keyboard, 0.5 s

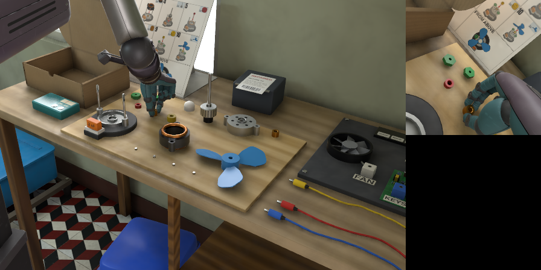R -112 557 1060, 1 100 2, 29 -2 96, 10, tips 15 32 124, 24 57 126, 7 57 126, -9 41 65, -21 39 58. Base. Camera 583, 2 51 86, 100 -3 0

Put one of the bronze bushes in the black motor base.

> a9 r40 s5 x10 thumb 0 2 0 index 0 -4 -1 middle -1 -3 -1 ring 0 0 -3 little 1 1 -2
